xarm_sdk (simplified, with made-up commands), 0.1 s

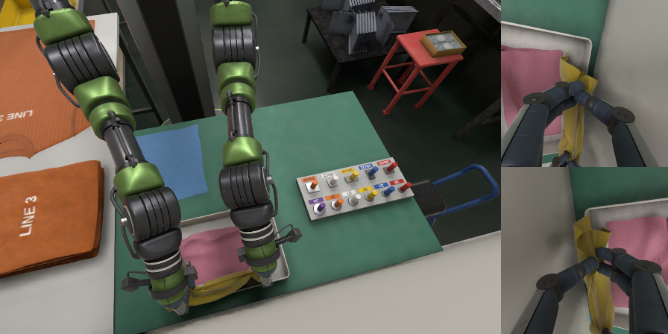R 830 -36 108, 27 -1 -96, -96 2 -27, 0, tips 0 9 140, 12 23 145, -12 23 145. L 820 132 114, 26 0 -96, 96 7 26, 0, tips 0 -5 142, 12 -9 145, -12 -17 145. Base. Camera 861 95 707, -45 11 -89, 24 97 0
right.set_servo_cartesian([830.4, -36.2, 107.9, -164.6, -0.1, -91.5])
right.set_gripper_position(0)
right.move_thumb(0.0, 8.5, 140.3)
right.move_index(11.5, 22.7, 145.2)
right.move_middle(-11.5, 22.8, 145.5)
left.set_servo_cartesian([820.1, 131.9, 114.1, 164.8, 1.2, 93.6])
left.set_gripper_position(0)
left.move_thumb(0.0, -4.8, 142.0)
left.move_index(11.5, -9.0, 145.4)
left.move_middle(-11.5, -16.8, 145.0)
base.move(0.0, 0.0, 0.0)

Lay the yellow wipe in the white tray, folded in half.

right.set_servo_cartesian([817.8, -36.5, 98.6, -164.6, -0.1, -91.5])
right.move_thumb(0.0, 12.2, 138.2)
right.move_index(11.5, 17.6, 143.9)
right.move_middle(-11.5, 17.1, 144.3)
left.set_servo_cartesian([807.2, 132.2, 104.0, 164.8, 1.2, 93.6])
left.move_thumb(0.0, -12.6, 137.7)
left.move_index(11.5, 0.3, 141.7)
left.move_middle(-11.5, -12.4, 143.6)
base.move(0.0, 0.1, 0.0)
